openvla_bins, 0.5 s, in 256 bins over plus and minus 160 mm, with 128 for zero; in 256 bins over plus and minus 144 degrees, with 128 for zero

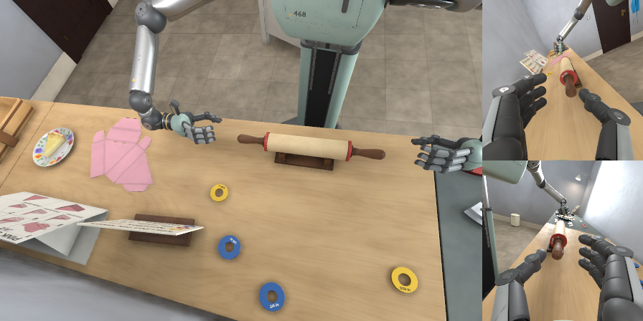R -94 -114 819, 96 14 -24, -27 71 -65, 53, tips 0 -36 145, 23 34 146, 0 35 147, -23 34 147. L 494 -32 668, -95 -11 29, 30 -57 76, 53, tips 0 36 145, 23 -34 146, 0 -35 147, -23 -34 147. Base. Camera 806, -17 -42 -89

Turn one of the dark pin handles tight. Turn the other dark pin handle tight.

done
